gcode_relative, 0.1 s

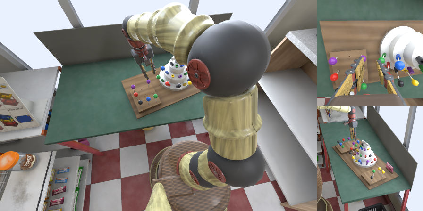R 554 179 160, 7 -18 -98, 31 -93 19, 34. Camera 40 187 721, 46 -5 -88, -11 -99 0

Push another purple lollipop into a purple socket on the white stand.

G91 G1 X-1.1 Y4.1 Z-13.2 A2.8 B2.1 C-0.1 S34.5
